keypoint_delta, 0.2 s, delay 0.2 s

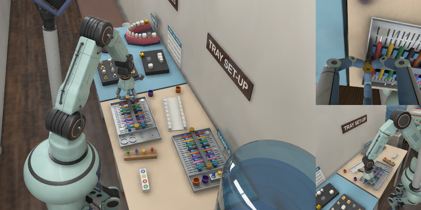R -186 1131 1297, -1 100 1, -9 1 -100, 18, tips 0 -18 131, 14 8 131, -16 7 131. Base. Camera 1168, -1 67 74, 100 2 0

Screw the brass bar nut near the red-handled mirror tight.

R499498500483500507520500492t500494501i505502501m495503501 B500500500
